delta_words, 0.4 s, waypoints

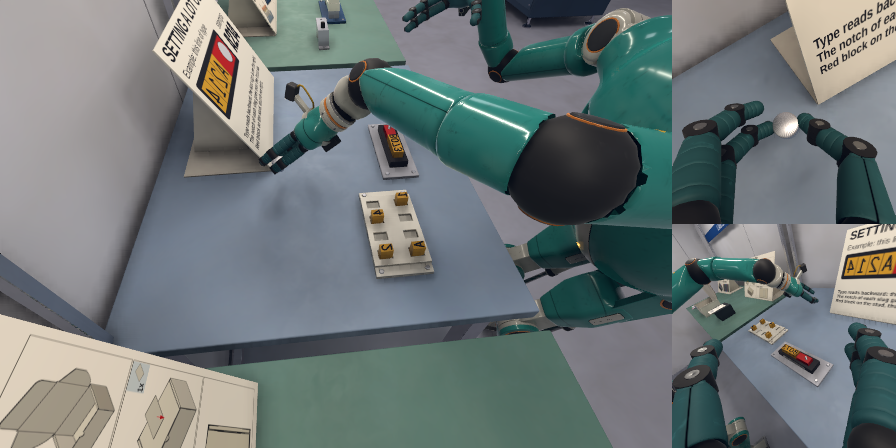R 221 265 778, -55 23 -80, -77 23 60, 126, tips 0 -75 146, 12 74 147, -12 74 147. L -110 412 504, -70 70 13, 39 23 89, 27, tips 0 22 145, 12 -29 147, -12 -16 147. Base. Camera 495, 0 77 64, 100 0 0

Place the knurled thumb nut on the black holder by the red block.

R right 0 L right 117 down 1 away 85 cw 4 close 15t500493498i500500500m500511496 B500500500
